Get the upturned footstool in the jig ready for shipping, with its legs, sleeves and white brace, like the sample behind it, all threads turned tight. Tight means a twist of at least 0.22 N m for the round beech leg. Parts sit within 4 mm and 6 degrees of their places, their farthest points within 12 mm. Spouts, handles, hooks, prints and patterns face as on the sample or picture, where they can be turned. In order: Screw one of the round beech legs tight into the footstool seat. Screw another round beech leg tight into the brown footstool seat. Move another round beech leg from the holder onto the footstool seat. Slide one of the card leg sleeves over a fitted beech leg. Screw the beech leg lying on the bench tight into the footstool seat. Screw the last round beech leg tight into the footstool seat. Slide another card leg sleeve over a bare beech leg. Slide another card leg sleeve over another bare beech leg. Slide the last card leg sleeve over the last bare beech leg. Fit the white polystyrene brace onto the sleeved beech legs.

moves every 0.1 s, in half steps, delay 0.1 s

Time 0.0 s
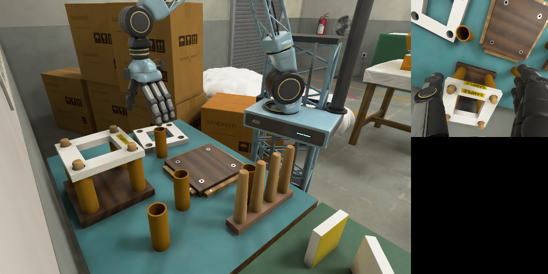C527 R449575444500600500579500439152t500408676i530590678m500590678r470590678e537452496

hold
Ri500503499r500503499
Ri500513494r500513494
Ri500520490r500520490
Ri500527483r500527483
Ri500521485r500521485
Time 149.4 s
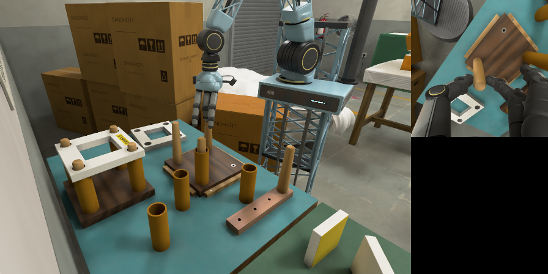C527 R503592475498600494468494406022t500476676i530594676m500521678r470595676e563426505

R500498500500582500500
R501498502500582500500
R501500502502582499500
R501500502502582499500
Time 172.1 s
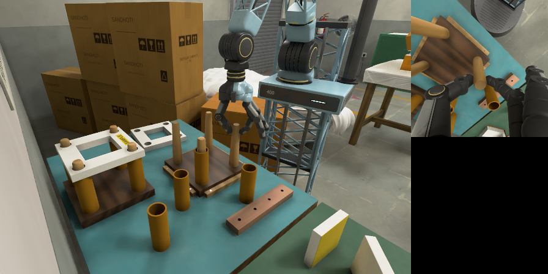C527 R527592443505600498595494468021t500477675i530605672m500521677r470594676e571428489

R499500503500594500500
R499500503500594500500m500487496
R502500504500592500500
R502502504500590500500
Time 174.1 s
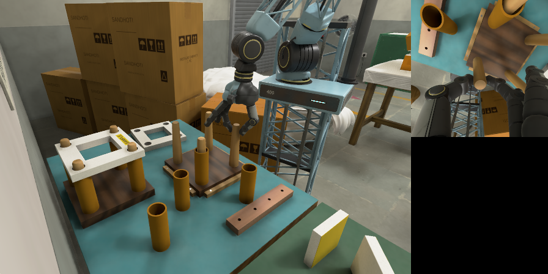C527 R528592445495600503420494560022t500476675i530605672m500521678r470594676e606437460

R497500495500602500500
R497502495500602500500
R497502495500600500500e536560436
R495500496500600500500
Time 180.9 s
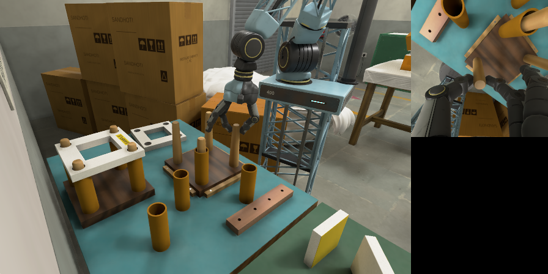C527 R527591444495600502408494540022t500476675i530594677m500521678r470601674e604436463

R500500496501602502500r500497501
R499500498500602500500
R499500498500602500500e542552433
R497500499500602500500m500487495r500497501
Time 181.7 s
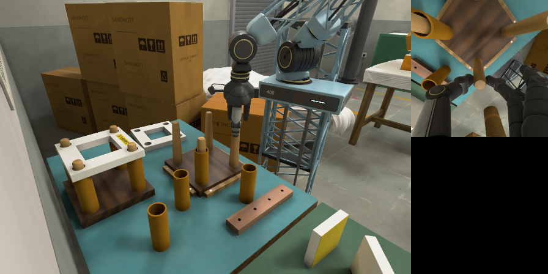C527 R527592444501600506536494593022t500476675i530594677m500522678r470595676e621457437

R498500501499548498500t500504499m500492498e508528476
R498500501499518498500t500501500m500499500
R500498500500494500500t500499500m500501500
R500500500500480500500t500499500
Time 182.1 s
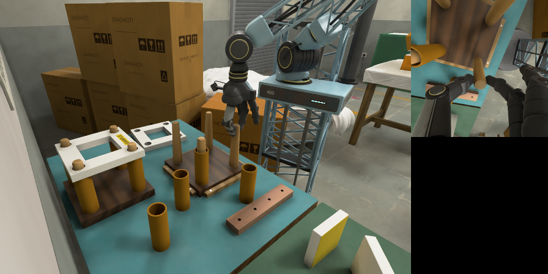C527 R527592444504600505561494579023t500476676i530594677m500522678r470595676e622460434

R500500500500460500500t500499500
R500500500500430500500t500498500m500501500
R501500502500408500500t500495500m500504500
R499500503500400500500t500495500i500515492m500506500r500514492e476450549
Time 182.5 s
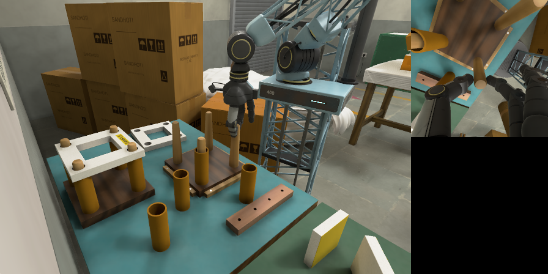C527 R527592444502600506533494594027t500474676i530594677m500524678r470595676e620455439

R500500500500398500500t500496500i500517491m500504500r500520489
R502500499501398502500i500517490r500520488
R501498502501398502500t500498500i500515489r500516489
R501498502500398500500t500499500i500513490r500510492
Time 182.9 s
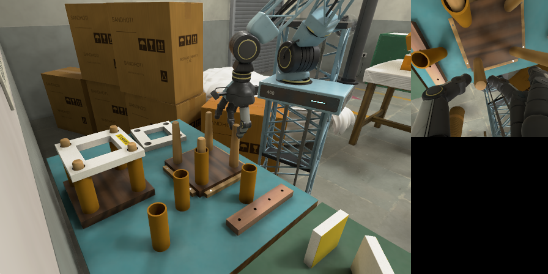C527 R527592444497600506458494591036t500470676i530610668m500529678r470613666e613444451

R500498500500398500500i500510492r500507494
R500500500500400500500e454462558
R501500502500400500500
R501500502500402500500i500501499
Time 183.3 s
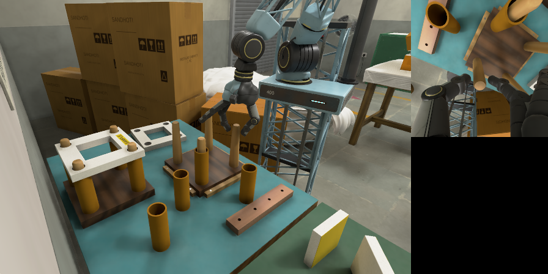C527 R527592444494600502407493536037t500469676i530624658m500529678r470624658e603435464

R498498501500406500500
R498498501500410500500e461484541
R501500502499412498500
R501500502500414500500
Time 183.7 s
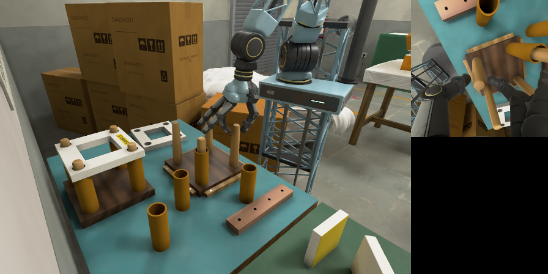C527 R527591444493600498406493465037t500469676i530624657m500529678r470624657e593429475

R498498501500414500500
R501500502502414499500
R500500500500414500500
R498500501499414498500e474498518
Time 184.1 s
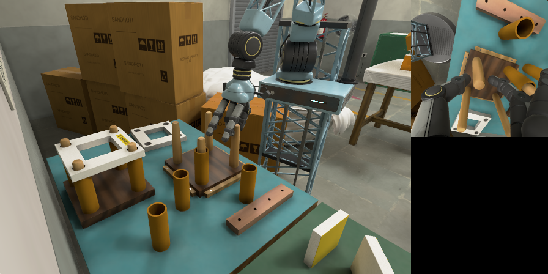C527 R527591444496600495447494415037t500469676i530625657m500529678r470624657e586427482

R498500501499414498500
R500500500500414500500
R498500501500412500500
R498498501500410500500
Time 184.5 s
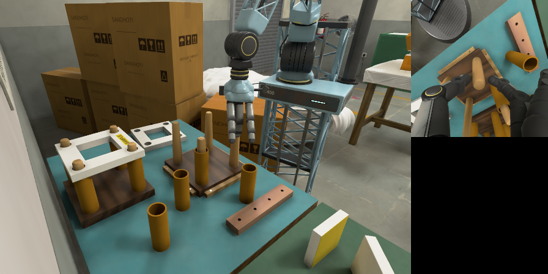C527 R527592444500600494510494401037t500469676i530625657m500529678r470624657e580427486

R499500498500410500500
R500500500500408500500
R500500500500410500500t500502500m500498500
R500500500500428500500t500505500m500494500
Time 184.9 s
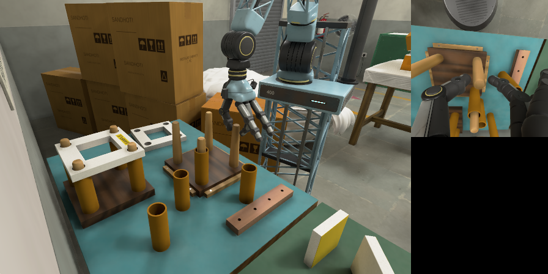C527 R527591444504600496577494436037t500469676i530625657m500529678r470624657e574427489

R500500500500448500500t500508500m500491500
R500500500500472500500t500505500m500495500e500502496
Rt500505500m500494500
Rt500502499m500496498
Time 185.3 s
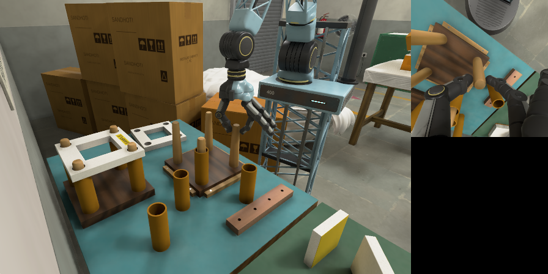C527 R527592444505600498593494465025t500474676i530625657m500523679r470624657e573427489

Rt500505498i500495504m500491497r500496504
R500500500500504500500t500508497i500493506m500486495r500493506
R500500500500520500500t500509497i500493506m500486495r500493506
R500498500500540500500t500509497i500492506m500486495r500492506
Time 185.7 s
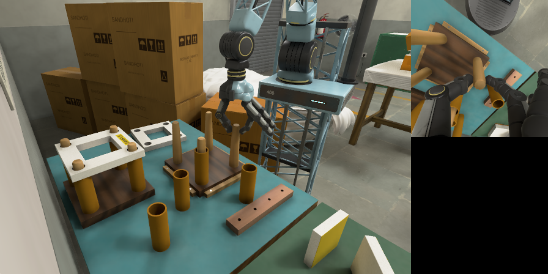C527 R527592444505600497592494462023t500475676i530620661m500521678r470620661e573427489

R500498500500564500500i500492506r500492506
R500500500500584500500i500492506r500492506
R500498500500590500500i500492505r500492505
R500498500500590500500i500492505r500493505
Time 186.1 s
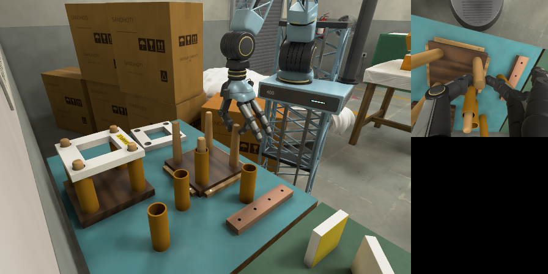C527 R527592444503600495561494421022t500475676i530611668m500521678r470611668e576427488

R500500500500588500500i500493504r500495503
R500498500500588500500i500493504r500496502
R500498500500586500500r500499500e529500482
R502500499500584500500i500496502r500498501
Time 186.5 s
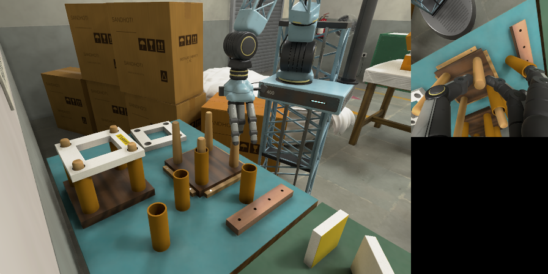C527 R527592444500600494499494400022t500475676i530601674m500521678r470603673e581427485

R502500499500584500500i500497501r500496502
R500500500500586500500
R502500499500586500500i500497501
R502500499500588500500i500497501r500497501e536508470
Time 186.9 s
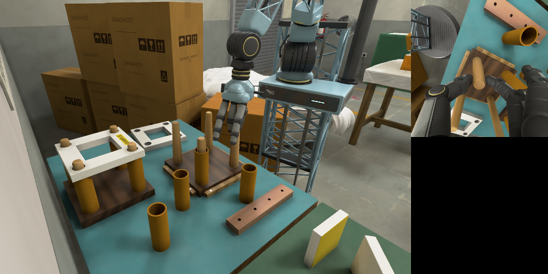C527 R527592444497600495446494416022t500475676i530598675m500521678r470600674e585427482

R502500499500590500500
R501500497500590500500r500497501
R501500497500592500500r500497501
R501500497501594502500e548520450
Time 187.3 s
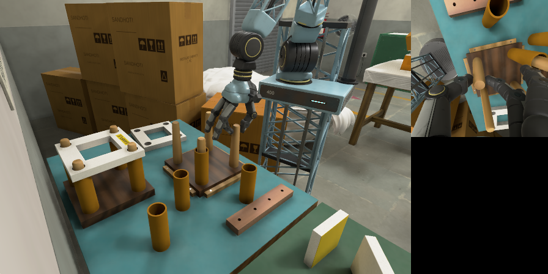C527 R527592444494600498405494468022t500475676i530595676m500521678r470597675e593430475

R501500497501596502500
R501500497500598500500e551530442
R499500498500598500500
R499500498500600500500
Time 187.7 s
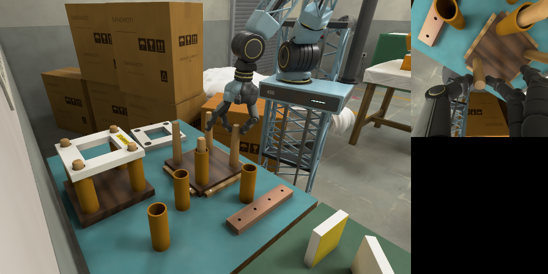C527 R527592444494600503412494548022t500475676i530595676m500521678r470595676e606437461

R499500498500604500500
R499500498500604500500e548554432
R499500498500602500500
R499500498500602500500
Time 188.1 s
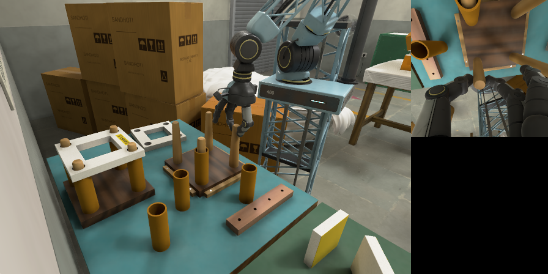C527 R527592444498600506470494595022t500476675i530595676m500521678r470595676e615447447

R497500499500602500500
R497500499499598498500e526556446
R499500498499582498500
R499500498500560500500t500506498m500489496
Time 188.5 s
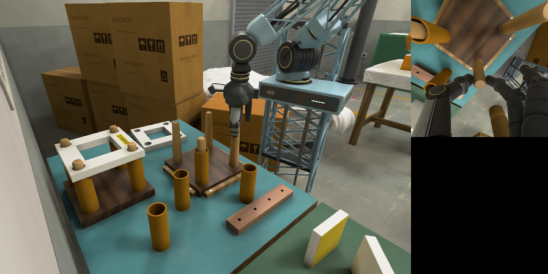C527 R527592444502600505543494590022t500476675i530595676m500522678r470595676e621458436

R498500501500530500500t500502499m500496499
R500500500500502500500t500499500m500499500
R500500500499484498500m500501500
R500500500499470498500t500499500
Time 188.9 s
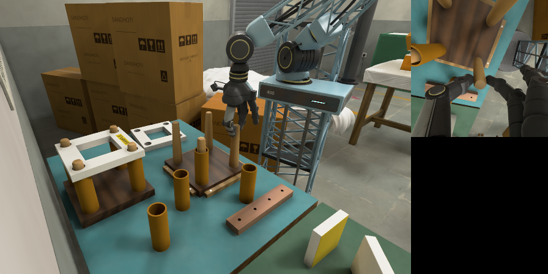C527 R527592444503600505557494582025t500475675i530595676m500523679r470595676e621459435

R500500500500442500500t500498500m500501500
R500500500501416502500t500496500m500502500
R499500503500404500500t500494500i500510495m500506499r500510495e477452546
R499500503500400500500i500519489r500519489
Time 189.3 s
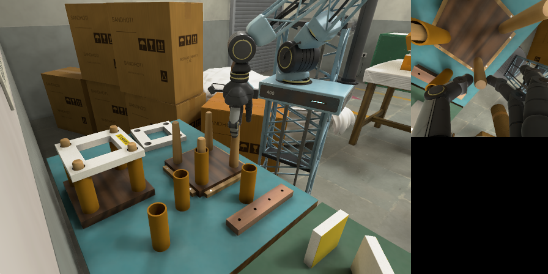C527 R527592444501600506521494598028t500473676i530595676m500525679r470595676e619453441

R500500500500398500500i500520488m500503499r500520488
R503498501501398502500i500518488m500501500r500518488
R501498502501400502500i500511492r500511492
R501500502500400500500i500507494r500507494
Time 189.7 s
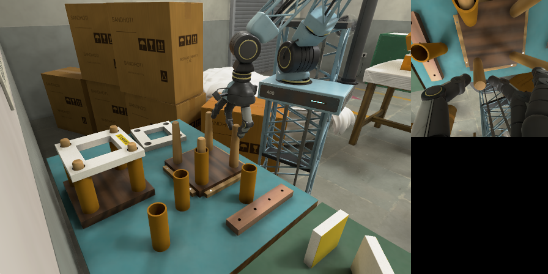C527 R527592444496600505439494579037t500469676i530619662m500530678r470619662e609440456

R500500500500400500500i500504496r500504496e453462556
R501498502500400500500
R501498502500402500500
R498500501500404500500i500501499r500501499
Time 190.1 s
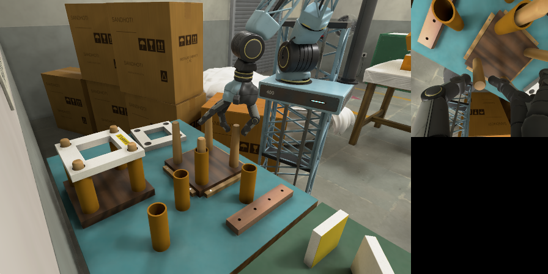C527 R527592444494600502403493525038t500469676i530623658m500530678r470623658e601433466

R498500501500406500500
R500500500500410500500
R501498502500412500500e468488533
R499500503500412500500
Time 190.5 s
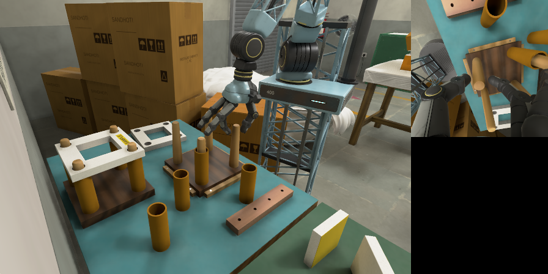C527 R527592444494600497411493455038t500469676i530624657m500530678r470624657e591429476

R501500502502412499500
R500500500502414499500
R498498501499414498500
R498500501499414498500
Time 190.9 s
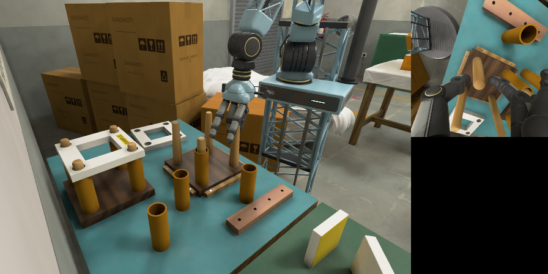C527 R527592444497600495457494410038t500469676i530624657m500530678r470624657e585427482

R498500501500414500500
R500500500500414500500
R500500500500412500500e481502510
R497500499500412500500
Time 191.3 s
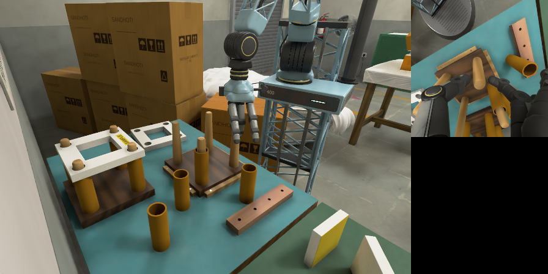C527 R527592444501600494521494402038t500469676i530624657m500530678r470624657e578427487

R499500498500410500500
R500500500500408500500
R500500500500422500500t500504500m500496500
R500500500500444500500t500507500m500493500
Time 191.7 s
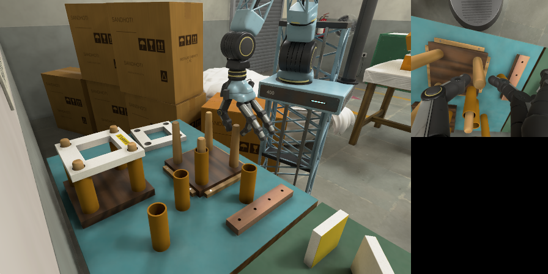C527 R527592444504600496578494438038t500469676i530624657m500530678r470624657e574427489

R500500500500470500500t500510500m500490500
R500498500500490500500t500501500i500500501m500498500r500500501
Rt500503499i500498502m500494498r500498502
R500500500t500506498i500493506m500489496r500493506
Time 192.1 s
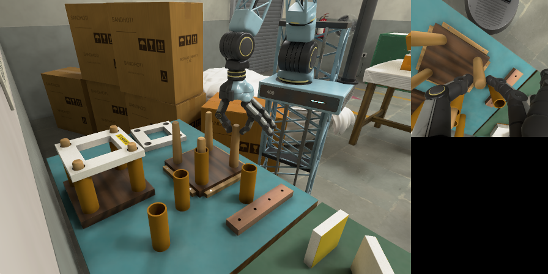C527 R527592444505600497592495462026t500474676i530625657m500523678r470625657e572427490

Rt500510497i500493506m500485495r500493506
R500500500500516500500t500518493i500492506m500474489r500492506
R500502500500536500500t500527488i500492506m500461479r500492506
R500502500500560500500t500527487i500492506m500460478r500492506e514500488
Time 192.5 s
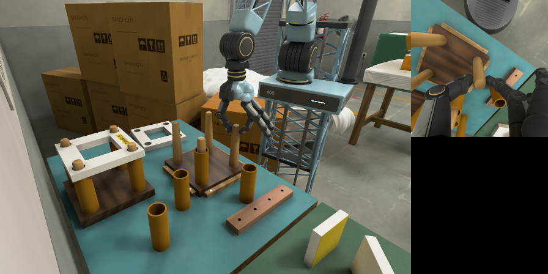C527 R527592444505600497590495458022t500476675i530617663m500521677r470618663e573427489

R501502502500580500500t500528487i500492505m500459478r500492505
R501500502500590500500i500492505r500492505
R502500499499590498500i500492505r500492505
R502500499499588498500i500492505r500492505
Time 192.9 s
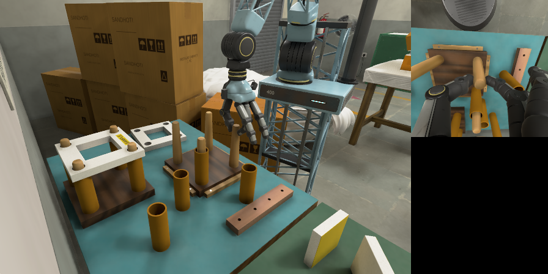C527 R527592444502600495547494412020t500477675i530606670m500520677r470606670e577427487

R502500499500588500500i500492504r500492504
R502500499500588500500e530502480
R502500499500588500500
R502502499500588500500i500497501r500497501
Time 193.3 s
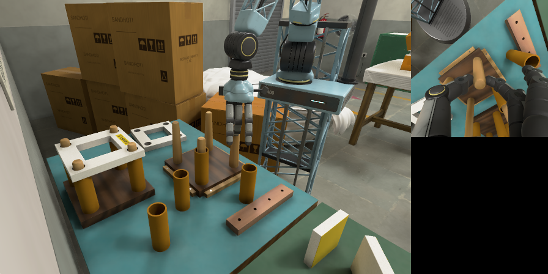C527 R527592444499600494483494402020t500477675i530597675m500520677r470597675e583427483

R501502497500588500500
R501500497500588500500
R501500497500588500500
R501502497500588500500e541512462
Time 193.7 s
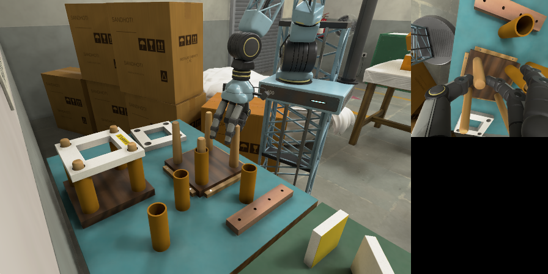C527 R527592444496600496431494428020t500477675i530595676m500520677r470595676e587428480

R500502496501590502500
R500500496501590502500
R500502496500592500500
R498502496500596500500
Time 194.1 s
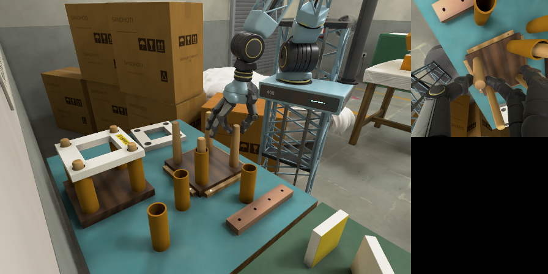C527 R527592444494600499401494487020t500477675i530595676m500520677r470595676e596431471

R500500496500600500500e551532439
R498502496500600500500
R498502496500598500500
R498500496501584502500
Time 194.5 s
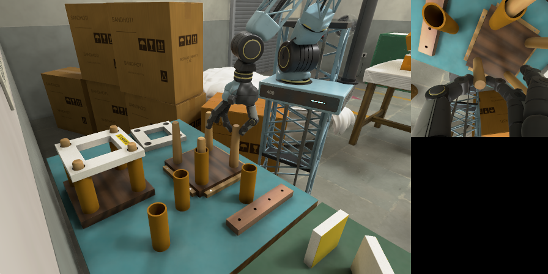C527 R527592444496600504424494564020t500477675i530595676m500520677r470595676e608439457

R498500496501566502500
R496500497500540500500e518522470
hold
hold
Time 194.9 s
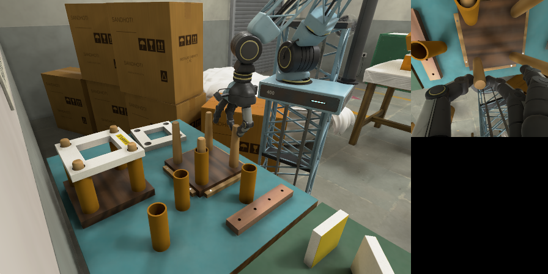C527 R527592444497600506456493589020t500477675i530595676m500521677r470595676e613444451

R496502497500534500500
R496502497500568500500
R496500497500582500500
R497500499498578501500e526544455
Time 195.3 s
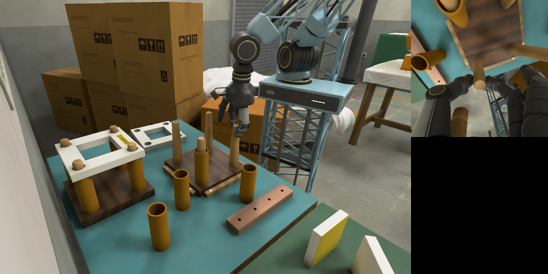C527 R527592444499600506480494598020t500477675i530595676m500521677r470595676e615448446

R497502499500550500500
R499502498500518500500
hold
hold
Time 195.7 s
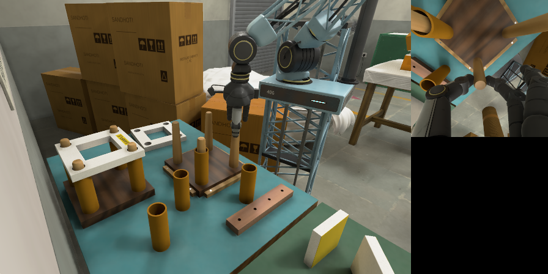C527 R527592444501600506517494598020t500478674i530595676m500521677r470595676e619454440

R500500500500522500500
R500500500500538500500
R500502500500530500500
hold
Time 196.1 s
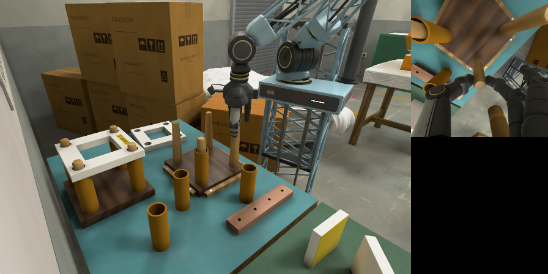C527 R527592444501600506531494595020t500478674i530595676m500521677r470595676e620456438

hold
R504500498499500498500t500520492m500468485
Rt500507498m500488496
R504500498500498500500t500499500m500499500
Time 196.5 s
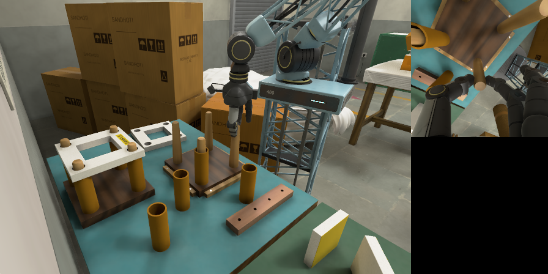C527 R526592444501600505533494594020t500478674i530595676m500521677r470595676e619456438

R504496498m500501500
R504480500t500499500
R503464501m500499499
R501448502497498499500t500497499m500501499
